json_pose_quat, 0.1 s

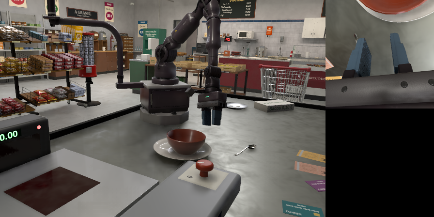R 390 44 84, 36 -15 -92, -88 -38 -28, 32. Camera 1189 -414 360, -92 31 -25, 32 95 3
{"arm": {"position": [0.390, 0.044, 0.084], "rotation": [0.041, -0.807, 0.556, -0.196], "gripper": 0.032}}

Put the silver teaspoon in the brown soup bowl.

{"arm": {"position": [0.425, 0.079, 0.073], "rotation": [-0.031, -0.805, 0.565, -0.181]}}
